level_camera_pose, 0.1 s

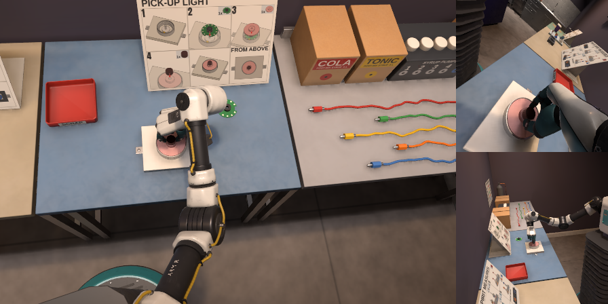R -54 1002 428, 0 100 -1, -99 -1 -13, 13, tips 15 27 125, 15 66 126, 6 45 63, -10 42 56, -22 42 51. Base. Camera 1075, 11 92 36, 99 -12 0
R486751357500600499401499487013t500500500i500500500m500500500r500500500l500500500 B500500500

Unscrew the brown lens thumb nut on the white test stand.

R486751357500600500401500513019t500496500i500505500
